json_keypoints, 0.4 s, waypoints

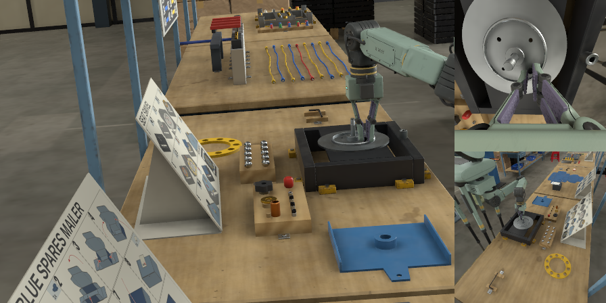R 514 1 94, 0 0 -100, -100 -1 0, 8. Base. Camera 797 1758 614, 4 -96 -29, -100 -1 -9
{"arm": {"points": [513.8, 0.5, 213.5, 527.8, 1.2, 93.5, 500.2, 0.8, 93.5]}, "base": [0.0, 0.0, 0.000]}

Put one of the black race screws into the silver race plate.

{"arm": {"points": [513.1, 0.2, 213.7, 534.6, 1.0, 93.8, 492.0, 0.3, 93.7]}, "base": [-0.1, -0.2, 0.000]}
